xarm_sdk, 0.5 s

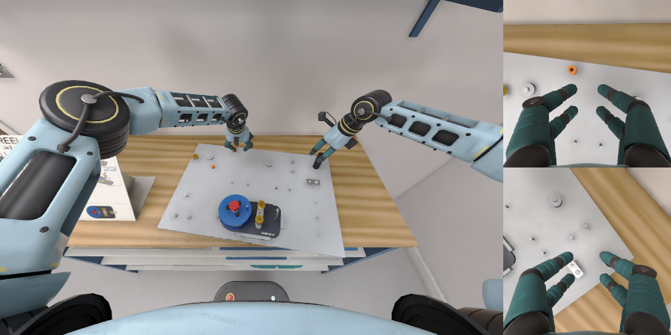R 552 -249 143, 20 21 -96, 70 -71 0, 37, tips 19 -27 131, 19 27 131, -19 27 131, -19 -27 131. L 628 48 106, 34 -2 -94, -3 -100 1, 28, tips 18 22 131, 19 -22 131, -19 -22 131, -19 22 131. Base. Head 0 52. Camera 131 -2 586, 62 0 -78, 0 -100 0
right.set_servo_cartesian([551.6, -249.4, 143.2, -179.7, -17.0, 44.7])
right.set_gripper_position(284)
right.move_thumb(18.7, -26.6, 130.8)
right.move_index(18.6, 26.9, 130.8)
right.move_middle(-18.6, 26.8, 130.8)
right.move_ring(-18.6, -26.8, 131.1)
left.set_servo_cartesian([628.4, 47.9, 105.9, 179.5, -20.1, -1.5])
left.set_gripper_position(209)
left.move_thumb(18.5, 22.1, 131.2)
left.move_index(18.6, -21.6, 131.0)
left.move_middle(-18.6, -21.7, 131.3)
left.move_ring(-18.6, 21.9, 131.2)
base.move(0.0, 0.0, 0.0)
head.move(0.1, 51.5)

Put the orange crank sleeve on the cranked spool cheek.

right.set_servo_cartesian([551.6, -248.8, 143.3, -179.7, -16.9, 44.7])
right.move_thumb(18.7, -26.7, 130.8)
right.move_index(18.6, 27.0, 130.8)
right.move_middle(-18.6, 27.5, 131.6)
right.move_ring(-18.6, -26.6, 131.1)
left.set_servo_cartesian([696.7, 71.0, 69.5, 180.1, -34.2, -25.3])
left.set_gripper_position(212)
left.move_thumb(18.5, 22.2, 131.5)
left.move_index(18.6, -21.8, 131.0)
left.move_middle(-18.6, -22.1, 131.4)
left.move_ring(-18.6, 21.7, 131.3)
base.move(0.0, -0.1, 0.0)
